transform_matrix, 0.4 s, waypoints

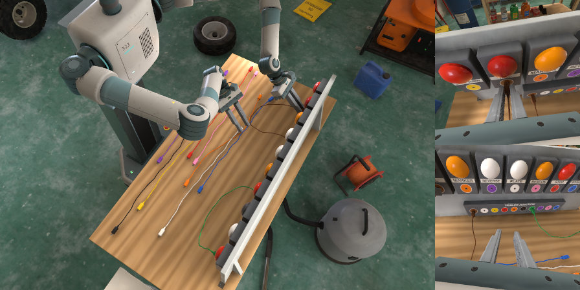R 572 70 210, 68 -18 -71, -25 -97 0, 32. L 745 283 209, 70 0 -71, 0 -100 0, 14. Base. Camera 876 -606 1446, -25 39 -89, 85 52 -2
right matrix: 0.688 -0.251 0.681 0.572 -0.177 -0.968 -0.178 0.070 0.704 0.002 -0.711 0.210; gripper: 0.032
left matrix: 0.712 0.002 0.702 0.745 -0.001 -1.000 0.004 0.283 0.702 -0.003 -0.712 0.209; gripper: 0.014
base: 0.000 0.000 0.000

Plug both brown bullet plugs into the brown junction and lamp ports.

right matrix: 0.687 -0.251 0.682 0.571 -0.177 -0.968 -0.178 0.070 0.705 0.001 -0.710 0.211
left matrix: 0.706 0.001 0.708 0.745 0.001 -1.000 0.001 0.284 0.708 0.000 -0.706 0.211; gripper: 0.028
